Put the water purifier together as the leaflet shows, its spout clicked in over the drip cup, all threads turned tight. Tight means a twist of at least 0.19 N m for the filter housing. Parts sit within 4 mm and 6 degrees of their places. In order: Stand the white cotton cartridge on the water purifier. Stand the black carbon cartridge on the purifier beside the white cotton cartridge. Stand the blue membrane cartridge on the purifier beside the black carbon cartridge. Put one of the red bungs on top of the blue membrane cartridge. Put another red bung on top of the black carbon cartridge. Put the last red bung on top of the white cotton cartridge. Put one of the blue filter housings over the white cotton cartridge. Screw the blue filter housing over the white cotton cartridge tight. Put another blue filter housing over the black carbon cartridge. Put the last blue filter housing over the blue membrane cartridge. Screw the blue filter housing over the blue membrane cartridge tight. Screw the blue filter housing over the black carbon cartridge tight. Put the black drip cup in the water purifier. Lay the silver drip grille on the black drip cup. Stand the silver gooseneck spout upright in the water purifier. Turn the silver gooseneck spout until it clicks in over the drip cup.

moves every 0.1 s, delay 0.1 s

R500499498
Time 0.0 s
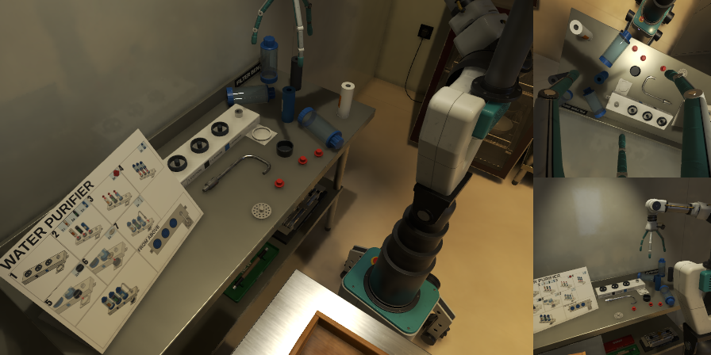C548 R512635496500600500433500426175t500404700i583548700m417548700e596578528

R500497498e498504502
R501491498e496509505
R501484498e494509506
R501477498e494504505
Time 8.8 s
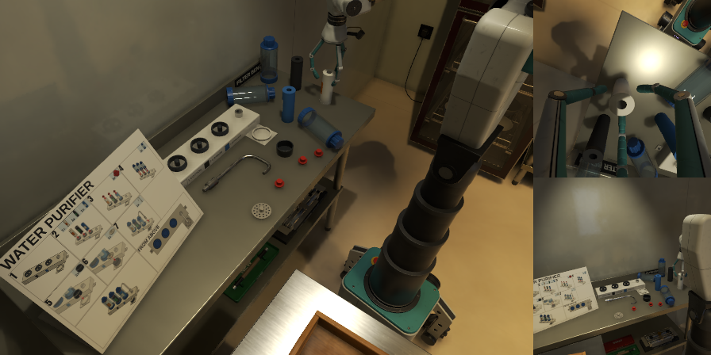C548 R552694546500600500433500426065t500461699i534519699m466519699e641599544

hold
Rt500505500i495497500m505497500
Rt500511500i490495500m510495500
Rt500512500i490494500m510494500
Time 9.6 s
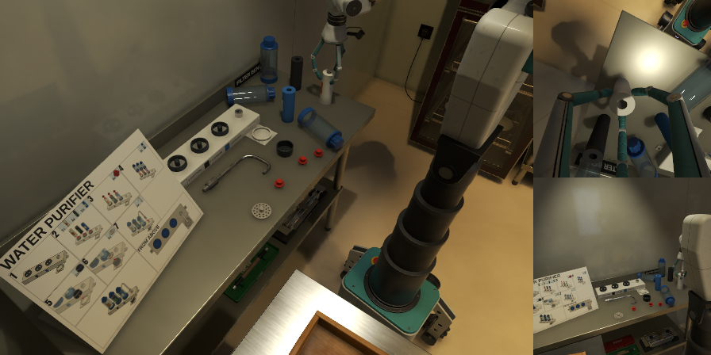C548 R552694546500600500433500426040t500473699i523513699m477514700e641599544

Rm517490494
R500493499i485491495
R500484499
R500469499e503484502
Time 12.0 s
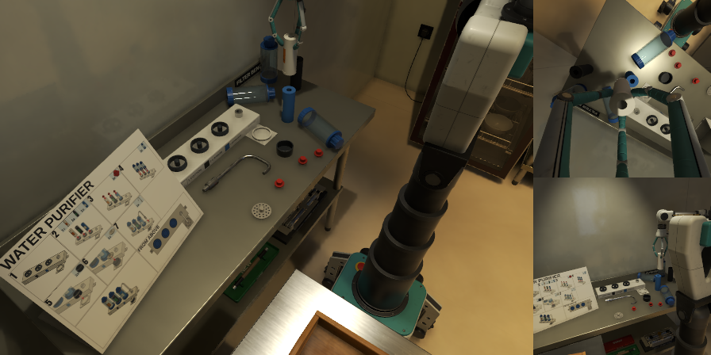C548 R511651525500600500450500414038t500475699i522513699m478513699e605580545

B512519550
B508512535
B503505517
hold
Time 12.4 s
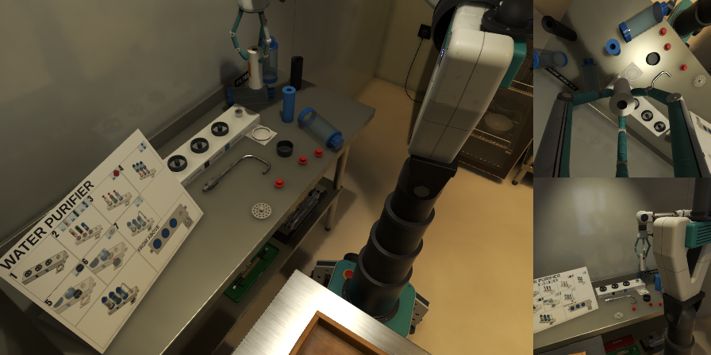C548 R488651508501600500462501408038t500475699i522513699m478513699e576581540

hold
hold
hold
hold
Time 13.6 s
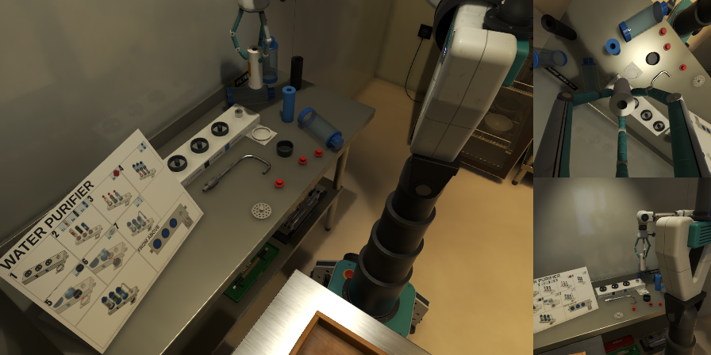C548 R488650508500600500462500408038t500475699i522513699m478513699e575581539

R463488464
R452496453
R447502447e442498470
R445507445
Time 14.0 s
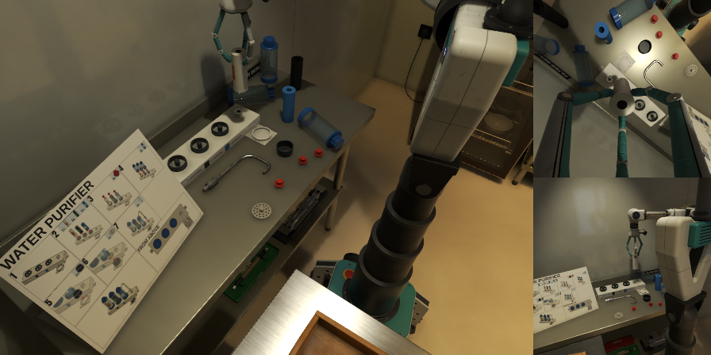C548 R475647496500600500462500408038t500475699i522513699m478513699e562579534

R445510445
R446513445
R446516446
R446518447e451510448
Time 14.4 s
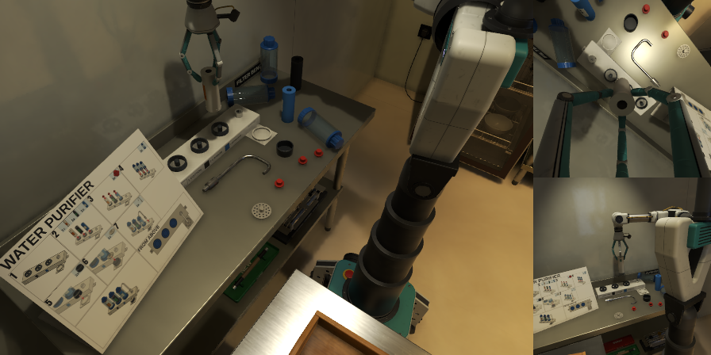C548 R456651477501600500462500408038t500475699i522513699m478513699e540580519

R448523448e454511444
R451530451e458515441
R456538456e465521442
R468540468
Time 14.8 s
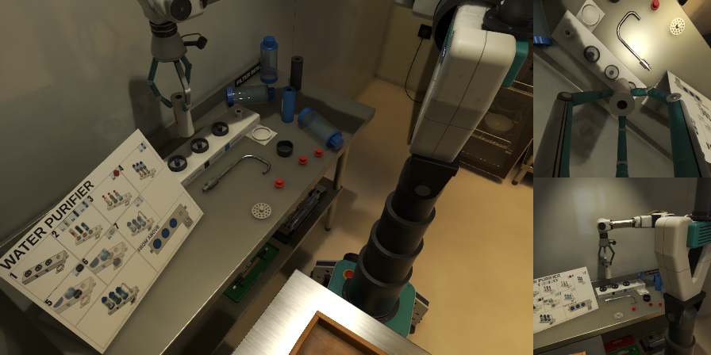C548 R437661459501600500462500408038t500475699i522513699m478513699e523584499

R481538480
R492530492
R498521497
R501511500
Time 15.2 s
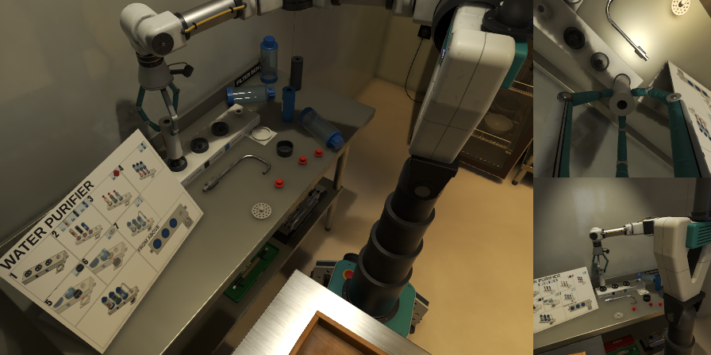C548 R430674452501600500462500408038t500475699i522513699m478513699e516591485

R501505499
hold
R501499498
hold
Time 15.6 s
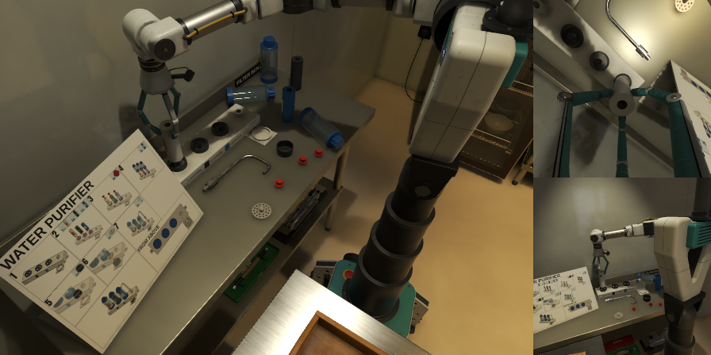C548 R430676452500600500462500408038t500475699i522513699m478513699e516593485

hold
hold
R501504497
R502509496
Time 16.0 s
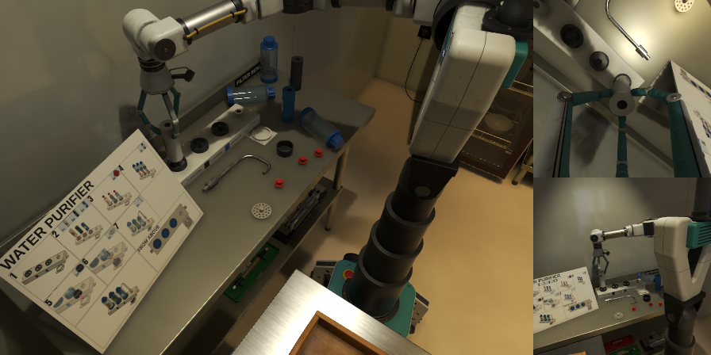C548 R430676452500600500462500408038t500475699i522513699m478513699e516593485

R502515496
R501517497
R501517498
R501516499
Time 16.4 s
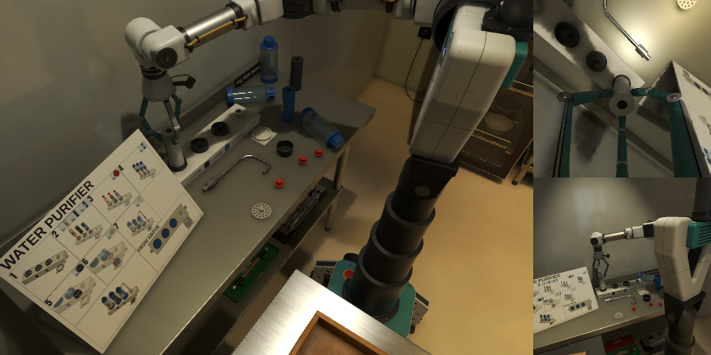C548 R430681451500600500462500408038t500475699i522513699m478513699e516596484

R501510499t500511497i485490495m517490494
hold
hold
R501503499
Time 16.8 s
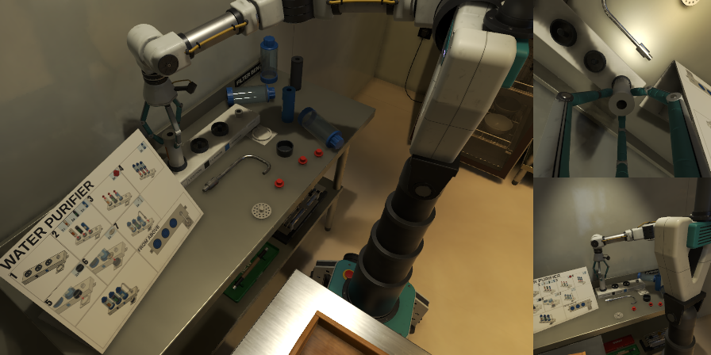C548 R430684451500600500462500408038t500474699i522511699m478512699e516598484

hold
Ri484492495m515491495
hold
hold
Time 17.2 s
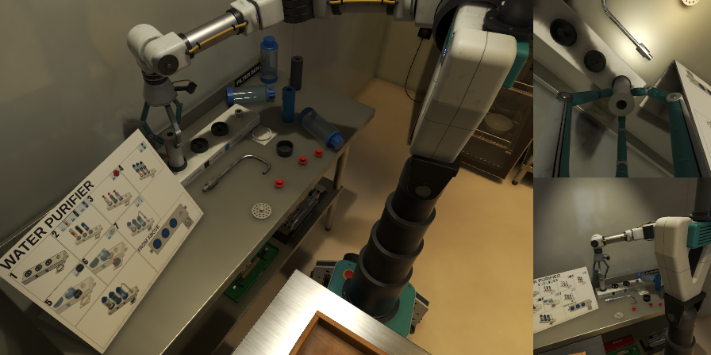C548 R430684451500600500462500408038t500474699i522512699m478512699e516598484

Rt500506499i492496498m508495498
Rt500499500i500500501m501500500
Ri501500500m499500500
Rt500499500i501501500m499501500
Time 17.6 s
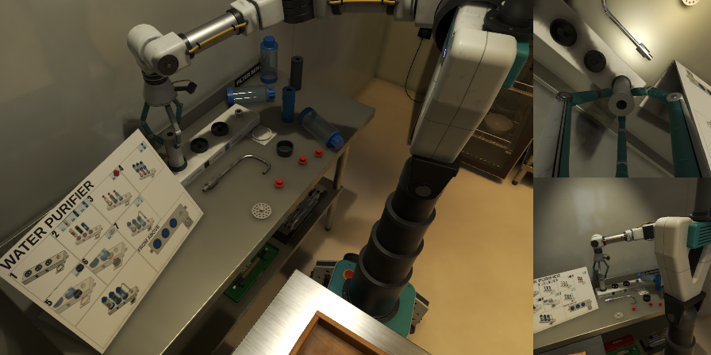C548 R430685451500600500462500408040t500472699i523512699m477513699e516598484

Rt500498500i502501500m498501500
Rt500497500i502501500m498501500
Rt500494500i506504500m494503500
Ri506504500m495503500
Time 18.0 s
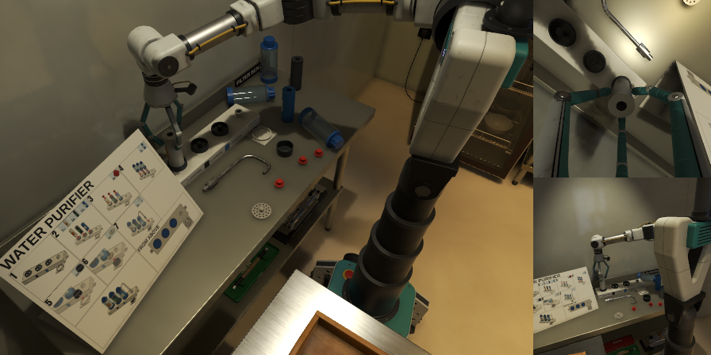C548 R430685451500600500462500408046t500469699i525513699m475514699e516599484

R500496499i503503500
R500487499t500495501i505504501m495504501
R501477499t500495501e500486503
R503471500i504502500
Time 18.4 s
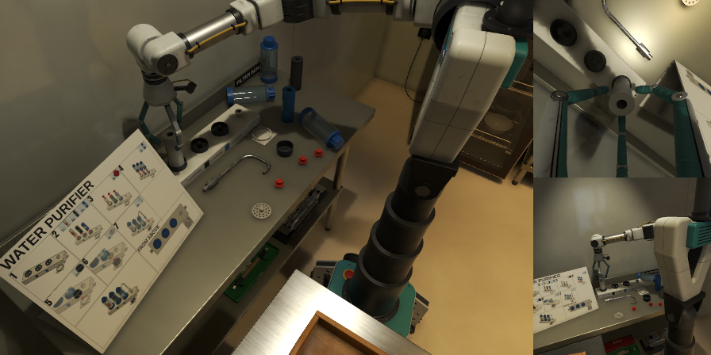C548 R430683452500600500462500408061t500463699i532519700m468518699e516598484

R507470505
R516474517
R527478531
R538483544e530490553
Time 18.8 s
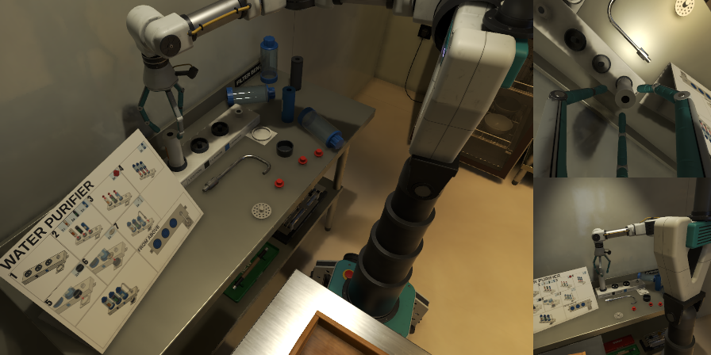C548 R433674455500600500462500408065t500461700i534520699m466520700e518592489

R545486552e539492558
R549490556e544494557
R550493557e547495553
R550495557
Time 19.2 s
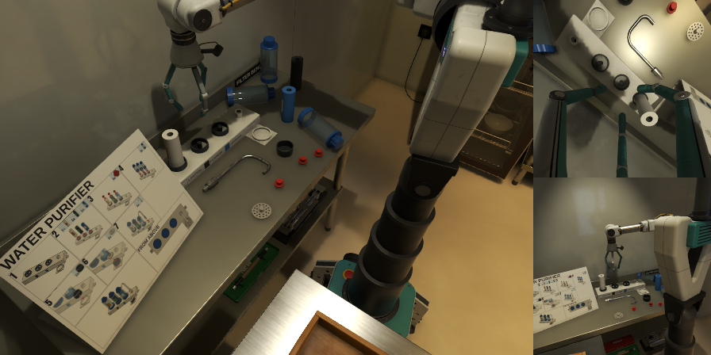C548 R448669474499600500462500408065t500461700i534520699m466520700e531589510

R549496557
R549497557
R549498557e554498535
R549498557e554495531
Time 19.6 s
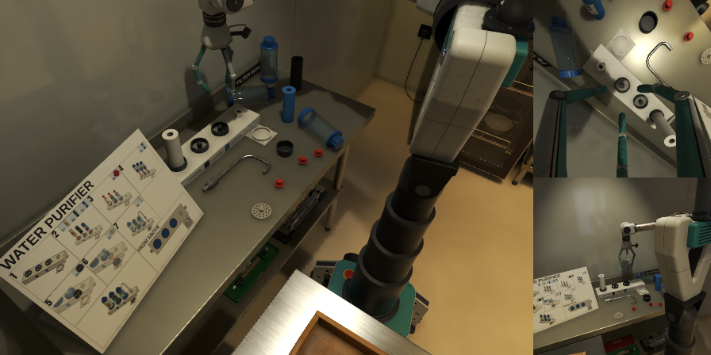C548 R465669495499600500462500408065t500461700i534520699m466520700e549588527

R549499557
R549499557
R549500557
R549500557
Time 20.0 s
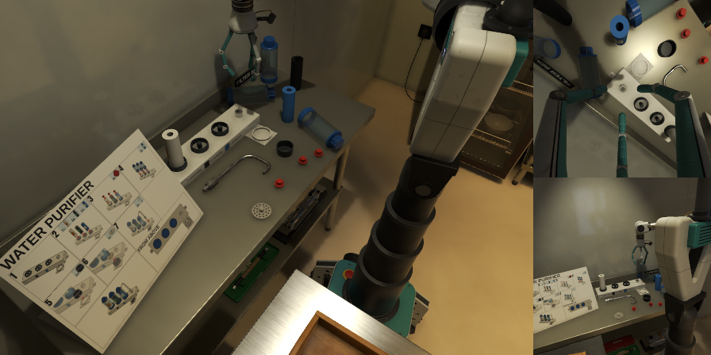C548 R485669519499600500462500408065t500461700i534520699m466520700e575587539

R549501557
R549501557e554496510
R549503557
R549504557
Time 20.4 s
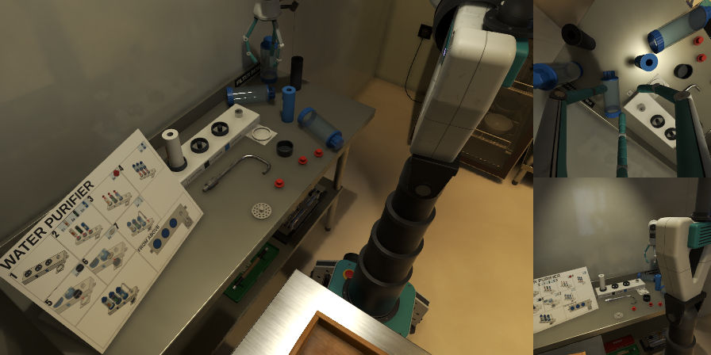C548 R500670537499600500462500408065t500461700i534520699m466520700e589587543

R549505556
R548508555
R545512552e532499499
R536516542
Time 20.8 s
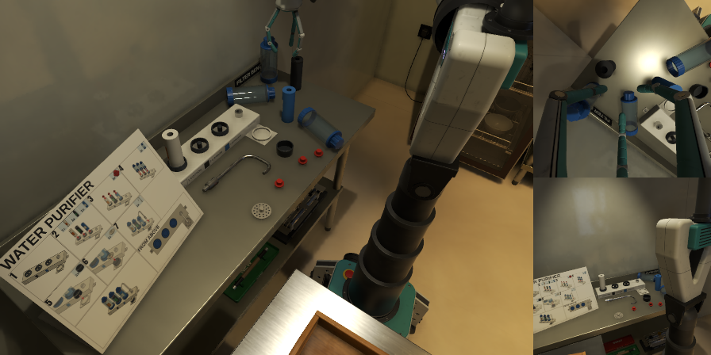C548 R516672558500600499462499408065t500461700i534520699m466520700e606587544

R526519529
R514522514
R506519505
R501512500
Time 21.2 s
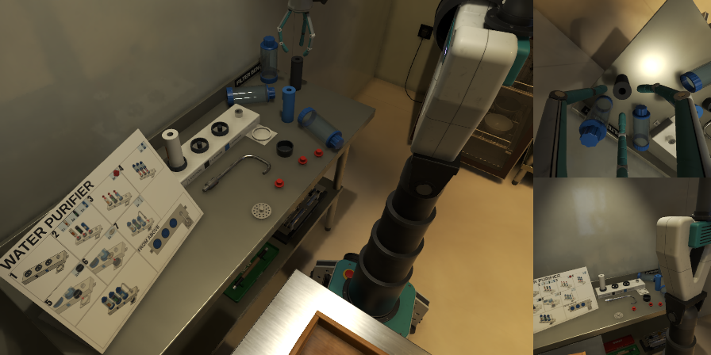C548 R525680568500600500462500408065t500461700i534520699m466520700e612587543

R500504498
hold
hold
hold
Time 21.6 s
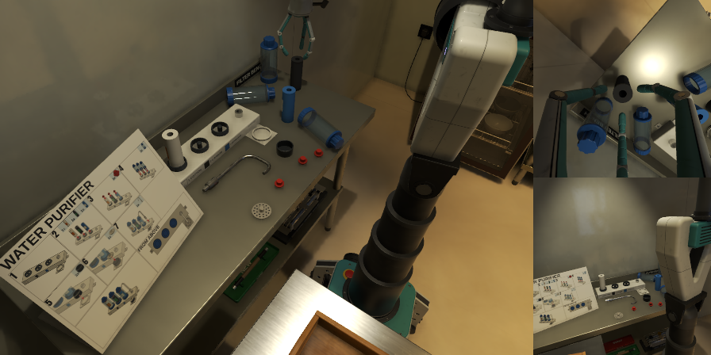C548 R525682568500600500462500408065t500461700i534520699m466520700e612588543

hold
hold
R501505498
R501512498
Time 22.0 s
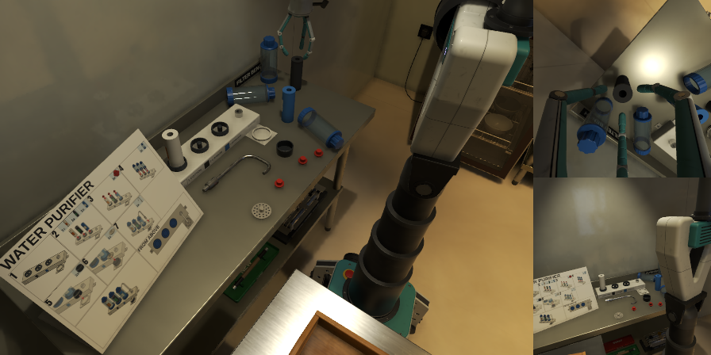C548 R525682568500600500462500408065t500461700i534520699m466520700e612588543

R501520498
R501524498
R501524498
R501520498
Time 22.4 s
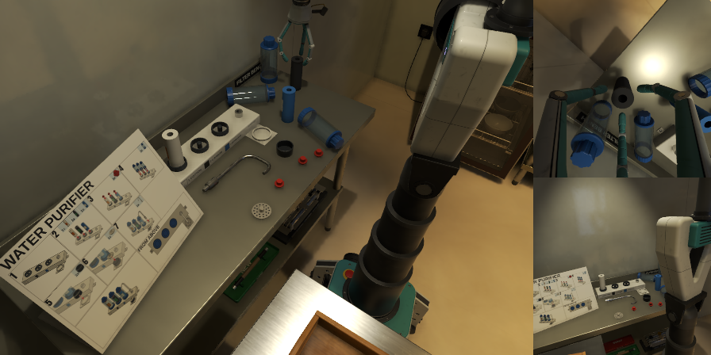C548 R525689568500600500462500408065t500461700i534520699m466520700e611590543

R501512499
hold
hold
hold
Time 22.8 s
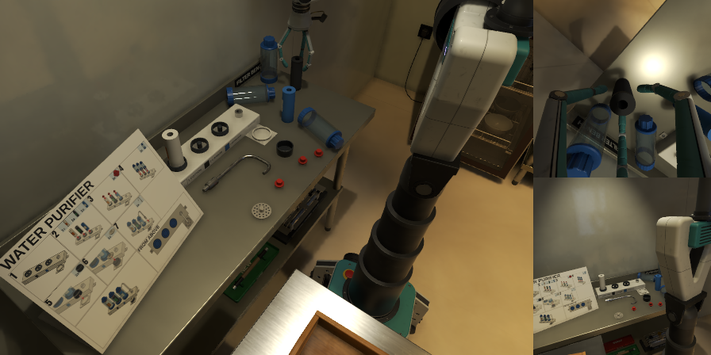C548 R525694568500600500462500408065t500461700i534520699m466520700e610591543

R500498498t500503500i498499500m503498500
Rt500509500i493496500m507495500
Rt500512500i490494500m511494500
Rt500513500i490494500m511494500
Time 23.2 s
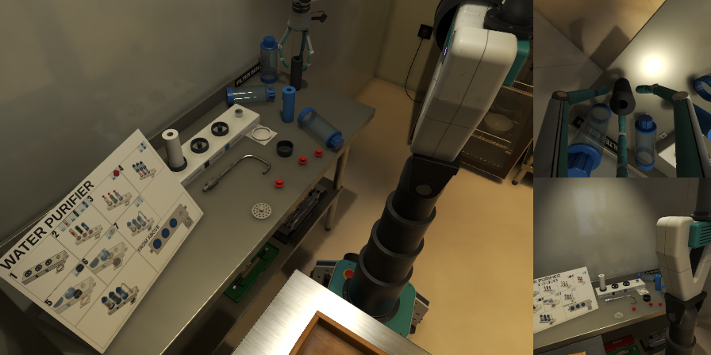C548 R525694568500600500462500408054t500467700i530517700m471516700e609591543

Rt500506500i496498500m505497500
Rt500501500m501499500
Rt500506498i493496498m508495497
Rt500511496i486492496m514491495
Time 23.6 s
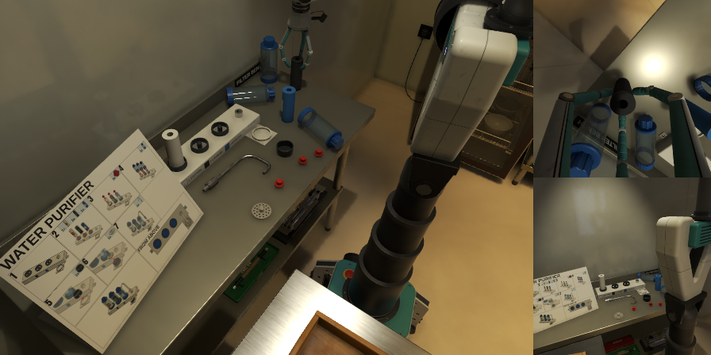C548 R525694568500600500462500408041t500474700i525514700m477514700e609591543

R501497499t500515495i481489494m519489493
R501488498t500514496
R500476497
R495460492t500508498i488492496m513492496
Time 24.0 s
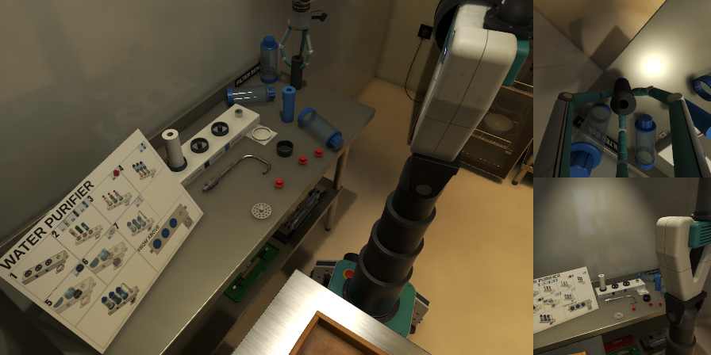C548 R525692568500600500462500408038t500476699i523514699m478513699e610591543

R489449485
R478447472t500509498i487492496
R469452461t500511497i485491495m515491495e480488502
R460462451t500513497i483490495m517490495e471492501
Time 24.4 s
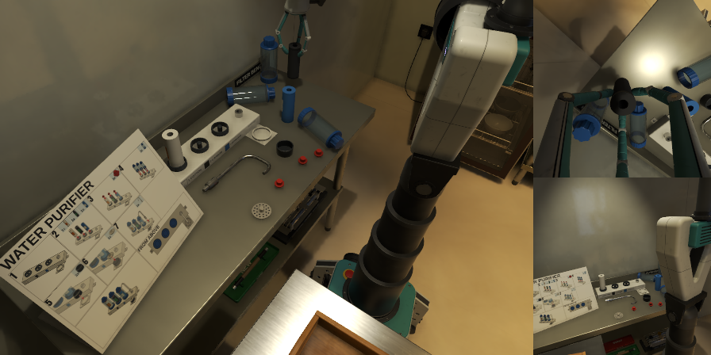C548 R520676562500600500462500408038t500475699i523513699m478513699e611588544

R455470446i482490494m518489494e461493501
R453479442
R452485442
R452489441
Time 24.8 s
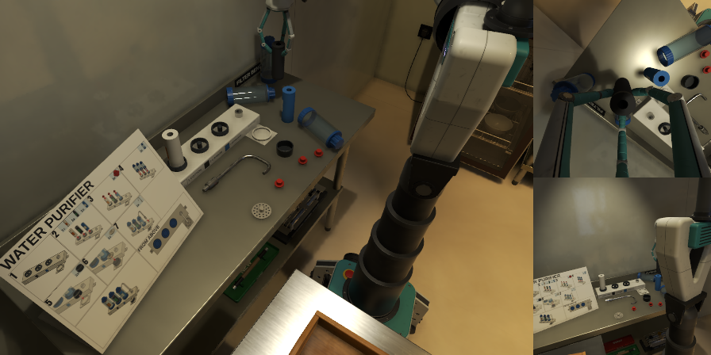C548 R505667543500600500462500408038t500476699i523514699m478513699e598585544

R452492441
R452495441e446501488
R451496441e445499485
R451498440e446499482
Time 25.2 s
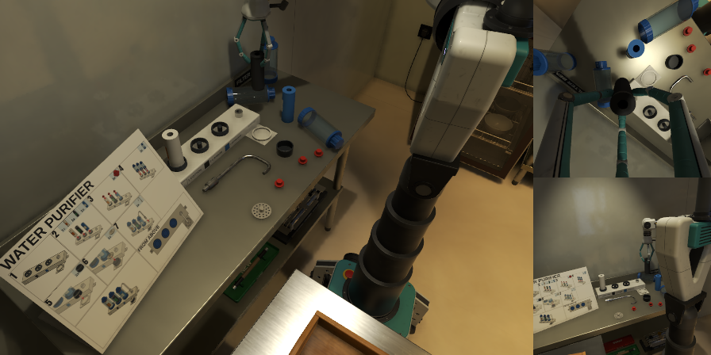C548 R487664523500600500462500408038t500476699i523514699m478513699e580586541

R452500440
R452500441
R452500441
R452503441i484489495m519490494e446505466
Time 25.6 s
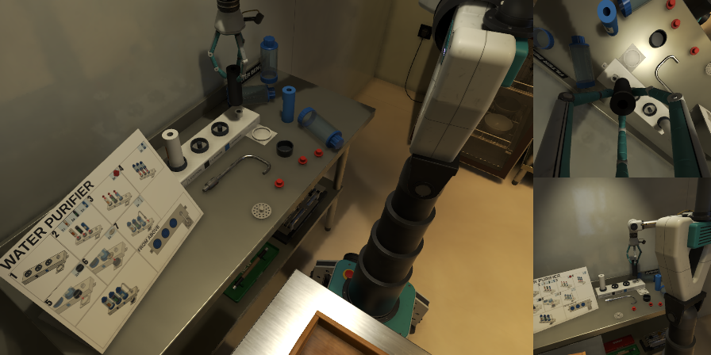C548 R470665502500600500462500408038t500476699i523514699m478513699e559586533

R452505441e447503462
R454508442
R457511446
R466515456
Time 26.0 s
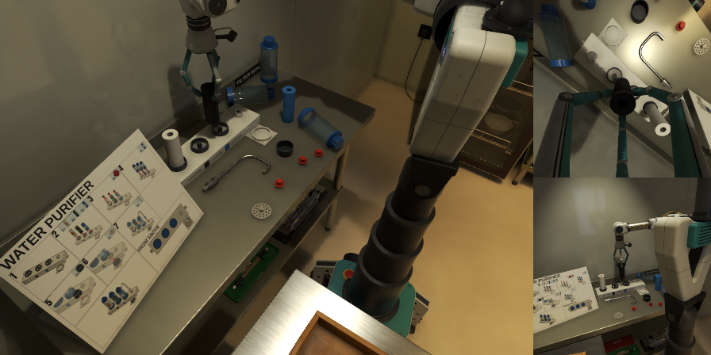C548 R453667482501600500462500408038t500475699i523513699m479513699e540587519

R476518469
R488518484
R496516494
R500510498
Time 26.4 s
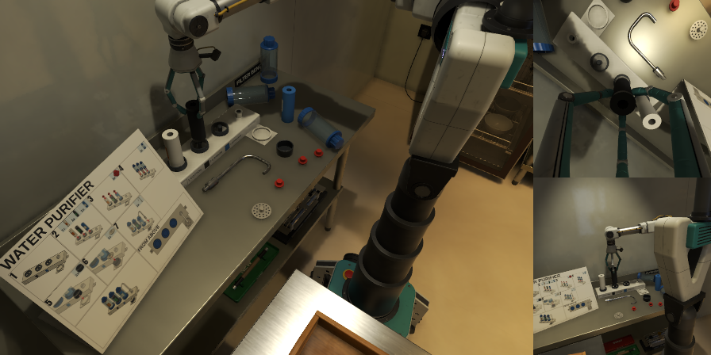C548 R445674472501600500462500408038t500475699i523513699m479513699e529591508

hold
Ri482490494m518490494
hold
hold
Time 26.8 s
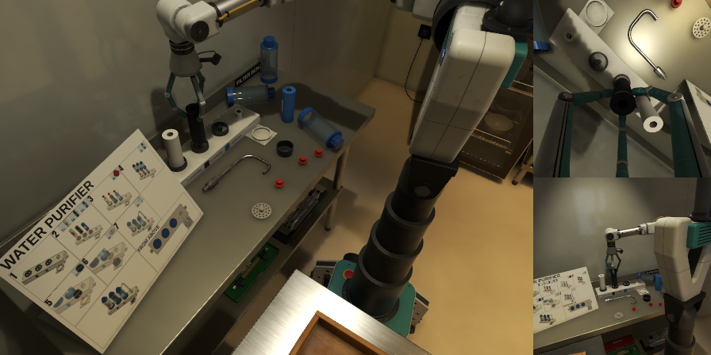C548 R445676471500600500462500408038t500476699i523513699m479513699e529593508

hold
hold
R500504500
R499509500
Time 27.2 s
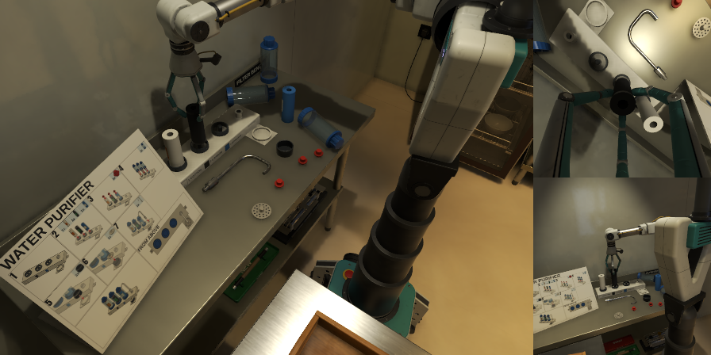C548 R445676472500600500462500408038t500476699i523513699m479513699e529593508

R499514500
R499515499
R500516499e499506497
R501515498
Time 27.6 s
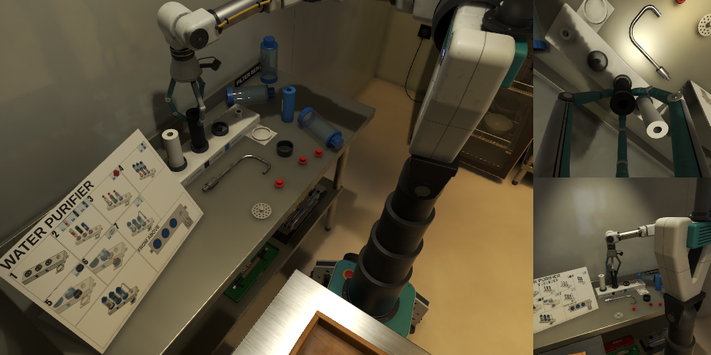C548 R444681472500600500462500408038t500476699i523513699m479513699e529595507

R501509499
hold
hold
hold
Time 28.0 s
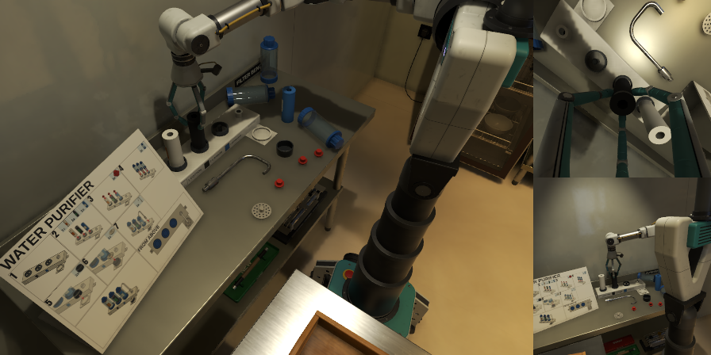C548 R444684472500600500462500408038t500475699i523513699m479513699e529596506

hold
R501502498t500507499i491495498m509495498
Rt500499500i500500501m500500501
Ri501500500m499501500
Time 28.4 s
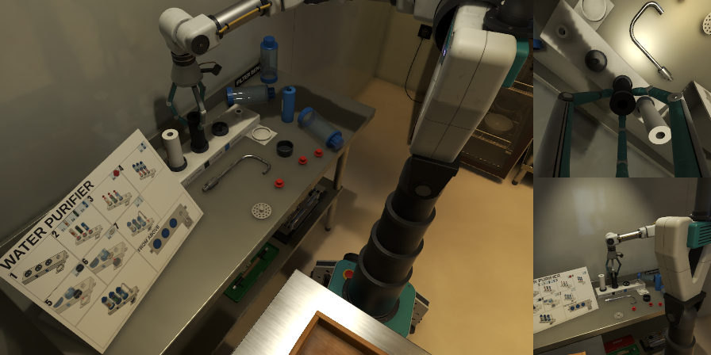C548 R444684472500600500462500408038t500475699i523513699m478513699e529596506

Rt500499500i501501500m499501500
Rt500499499i502501499m499501499
Rt500498500i502502500m498501500
Rt500492500i506504500m493504500
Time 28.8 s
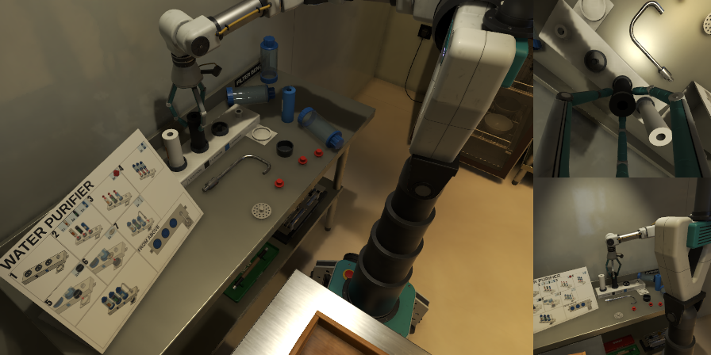C548 R444685472500600500462500408043t500473699i526514699m476514699e529597506

Ri504503500
R500497499i503502500m495502500
R500490499
R501481499
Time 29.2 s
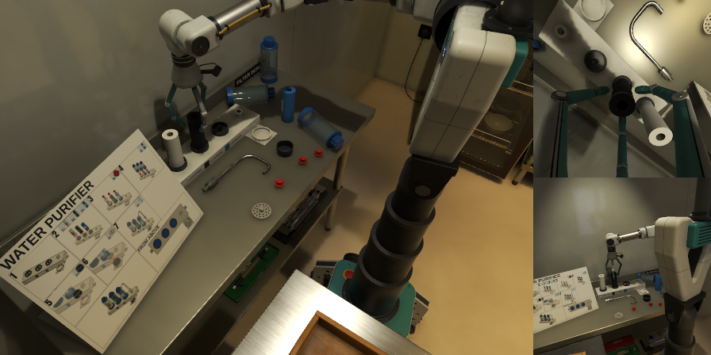C548 R444685472500600500462500408057t500465699i530517699m470518699e529597506

R501472499
R501465499
R501459498
R501458498
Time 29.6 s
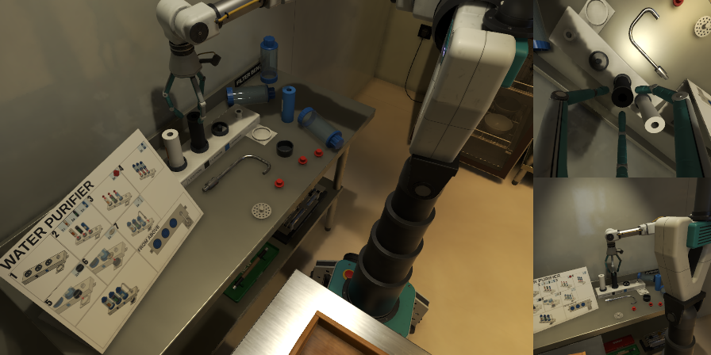C548 R444675472500600500462500408057t500465699i530517699m469518699e529593507

R501466498
R501477499e499487500
R500489499
R500494499
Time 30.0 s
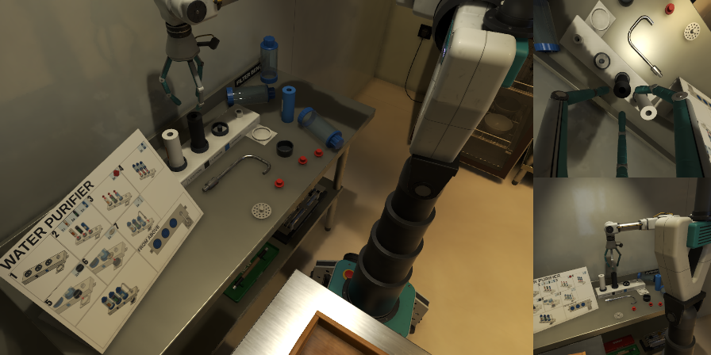C548 R444665472500600500462500408057t500465699i530518699m469518699e529587508

hold
hold
hold
B499499500
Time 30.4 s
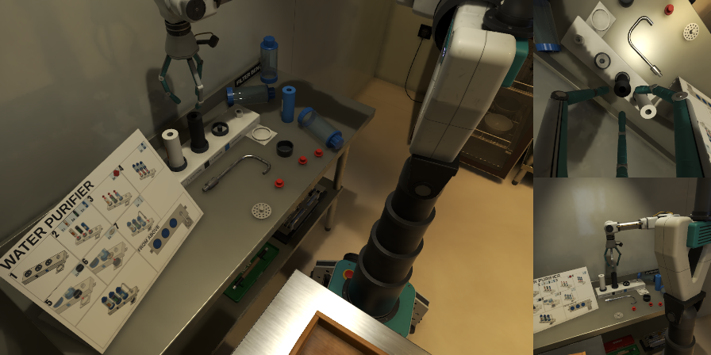C548 R444664472500600500462500408057t500465699i530518699m469518699e529586508

B493493500
B482483500
B471472501
B463464501
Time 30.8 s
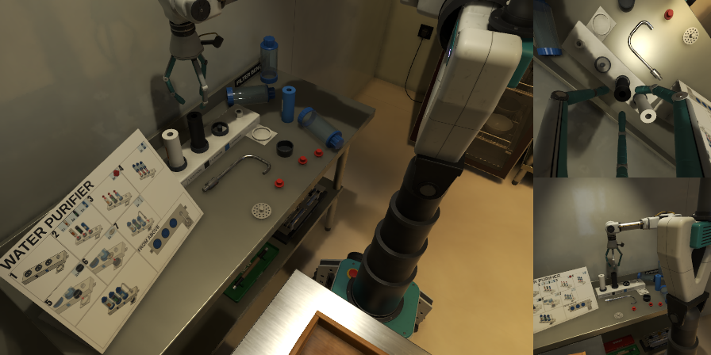C548 R452664473501600501462501408057t500465699i530518699m469518699e538586512

B460461501
B462464501
B469471501
B478481500
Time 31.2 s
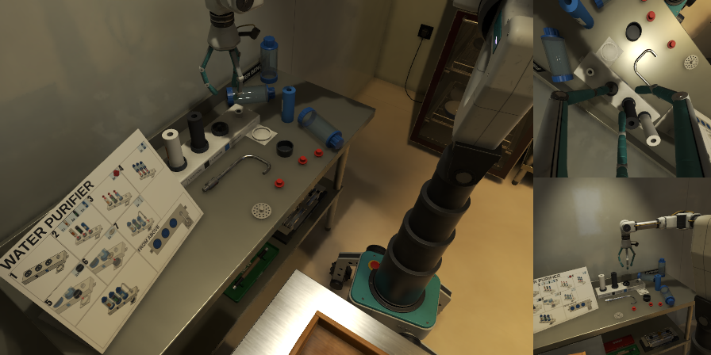C548 R472664483500600500462500408057t500465699i530518699m469518699e555586519

B490492500
hold
hold
hold
